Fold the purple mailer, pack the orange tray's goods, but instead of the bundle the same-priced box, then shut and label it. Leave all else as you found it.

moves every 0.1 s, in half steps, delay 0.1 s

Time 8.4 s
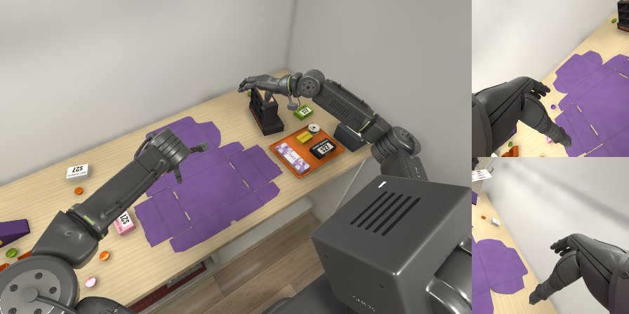C552 R512649430451585520421447532081t513491604i518588605m503589605r490589602l476587586e608646371 L454647359500600500553500415081t513509604i518412605m503412605r490411602l476413586e435597270

R498538501t500515501i500490500m500488500r500488500l501491504 L459538514519518504500t500485501i500514501m500512500r500512500l501509504
R498552501t500513500i500494499m500488500r500488500l501492503 L445550518526524507500t500487500i500512500m500512500r500512500l501508503
R498564501t500512500i500493499m500488500r500488500l500491502 L434562523530530507500t500494500i500502500m500501500r500506500l500505502
R498576501t500512500i500490500m500488500r500488500l500487501 L426570526534532509500t501479498i500510499m500506499r500505500l500506501
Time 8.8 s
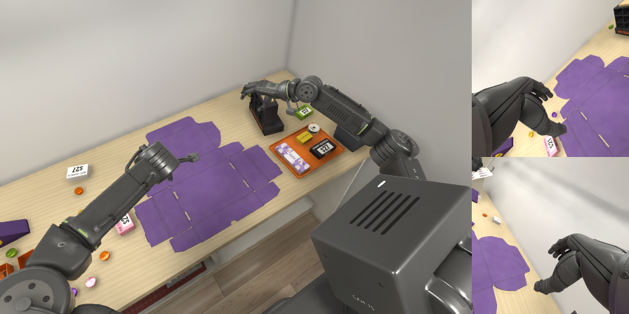C552 R511656431451585520421447532055t513507605i517575606m503573605r490573602l477576591e608648371 L448653362498599510545510411054t513493605i518428606m503426605r490427602l477424591e431602267

R498584501t500512500i500489500m500488500r500488500l500487500 L422576526536534508500t500498500i500502500m500504500
R497590502t500510500i500488500m500488500r500488500l500489500 L420578527537534510500t501486498i500508499m500506499l500502500e473574472
R498590504500502500500t500510500i500488500m500488500r500488500l500488500 L418578528537536510500t499508500i500497500m500501500
R500590504t500509500i500488500m500495500r500495500l500495500 L418578528537536510500
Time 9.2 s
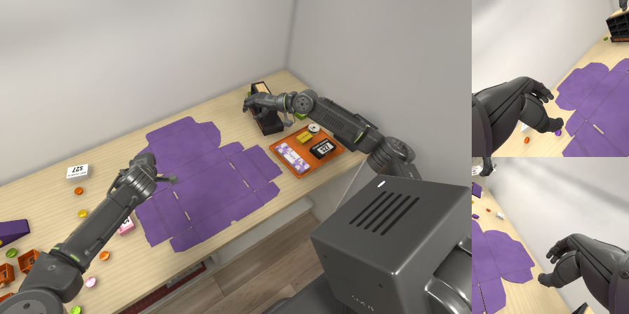C552 R511669432451585520421447532027t513520605i517561606m503558605r490558602l477561592e607654369 L436665368497596529527529408037t513482604i518434605m503431605r490430602l477428592e426613262

R500586504t500504500i500493500m500495500r500495500l500495500 L420578527537536510500m500499501
R499580503t500503500i500496500l500497500 L421576524537534510500i500499500
R498572501t501508497i500495498m500496499 L427574523535532511500
R500564500t500502500i500499500m500499500 L438570518530528509500
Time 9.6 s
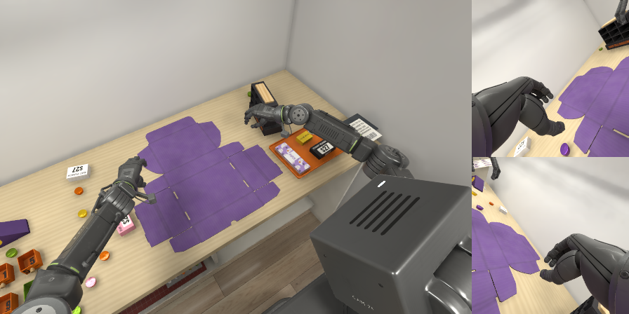C552 R511683433451585521422447533012t513527605i517552606m503552605r490552602l477554592e605660367 L423677373500588547508547412048t512491604i518430605m503430605r490430602l477428592e424624261

R502558499 L452566514523520507500
R502552499e486522492 L468564509514512503500
R502550499 L482562505
R501540497 L492554503
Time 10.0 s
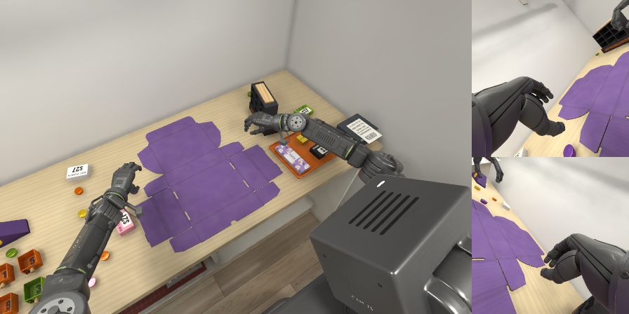C552 R510692433451585521422447533010t513528605i517551606m503551605r490551602l477553592e603665366 L416687376503582557496557418048t512491604i518430605m503430605r490430602l477428592e425635265

R502530499 L498542501
R501516497 L501526497
hold
hold
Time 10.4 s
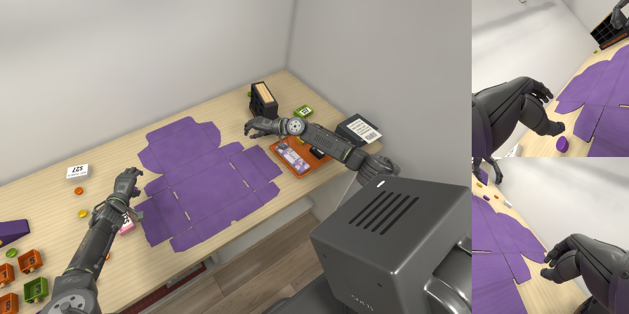C552 R510697433451585521422447533010t513528605i517551606m503551605r490551602l477553592e602667365 L415694377503582557496557418048t512491604i518430605m503430605r490430602l477428592e426640267

hold
L502500499
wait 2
R497514502 L499510503
R494530509 L497522507
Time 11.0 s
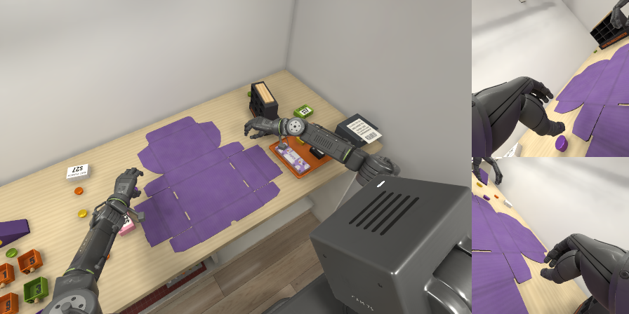C552 R510697433452585521422447533010t513528605i517551606m503551605r490551602l477553592e602667365 L415695377503582557496557418048t512491604i518430605m503430605r490430602l477428592e426641267

R487552517 L492544514
R483568522 L489558519
R484570520 L487564520
R487564513501500502500 L487562517501500502500
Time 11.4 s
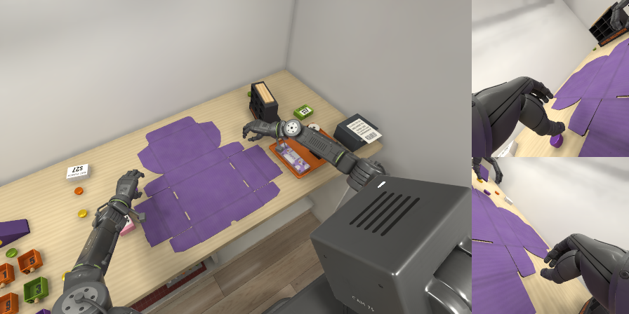C552 R508705436451585520422447533010t513528605i517551606m503551605r490551602l477553592e596670364 L413701379503582557496557418048t512491604i518430605m503430605r490430602l477428592e428644271

R493548500 L492552510
R494534490 L498540501
R493520481500502500500 L505528490
R490510473 L509516480
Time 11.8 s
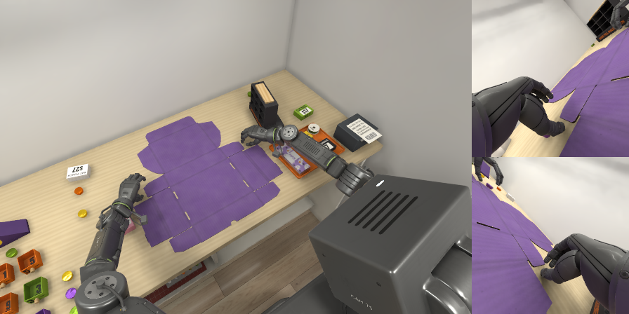C552 R507713437450584521422446532010t513529605i517551606m503551605r490551602l477553592e588674362 L412710381503582558496558418048t512491604i518430605m503430605r490430602l477428592e433651277

R495506465 L514510474
R501504464t501495501 L518506469t502505501
R510502460500498500500 L524504463t502507501
R518502458t502492502e550504492 L529504456t502509501
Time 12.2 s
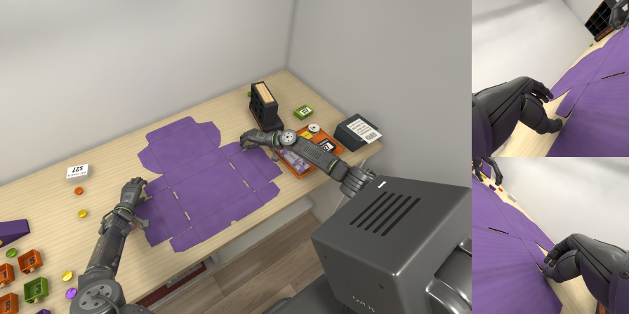C552 R506714432451585521422447533006t512533603i517551606m503551605r490551602l477553592e591676361 L414711378502582558496558418042t511484604i518430605m503430605r490430602l477428592e432652274

R525500453t502491502 L532502449500498500500t502512501
R529502448t502490502 L533504444t503513501
R531502445500496500500t501490502 L535504440501498497500t503515501
R532502442t501490502 L537504436t503516500
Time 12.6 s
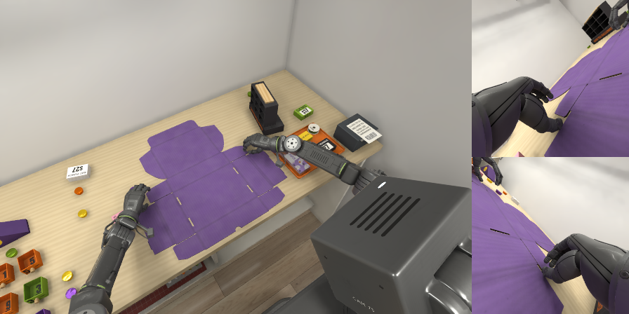C552 R510714426451584521422446532007t513532603i517551606m503551605r490551602l477553592e600676359 L418711370501582558496558418042t512484604i518430605m503430605r490430602l477428592e428654263

R530502438t501489503 L537504431499498498500t503517500
R530502436t501488503 L536506430t503518499
R528504432497498499500 L533506429t503518499
R528504432t501488502 L530506431500500500500t502519499
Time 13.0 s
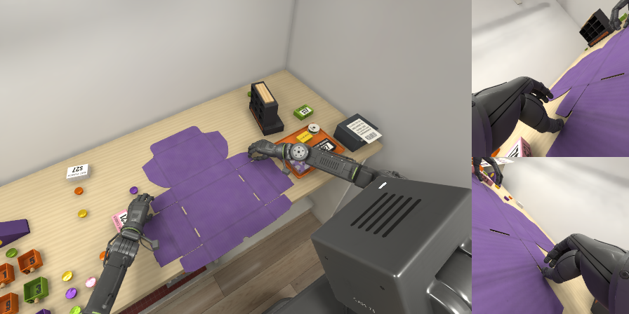C552 R514713417450584521422446531008t513530604i517551606m503551605r490551602l477553592e610675357 L423711360501582557498557418044t513486604i518430605m503430605r490430602l477428592e427659250

R524506433t501487502e551472494 L529506434t501519499
R523506436e547470496 L526506436t501519499
R521506439t501486502e540472496 L525508442t501520498
R518504443 L521508447500500500500t501520498
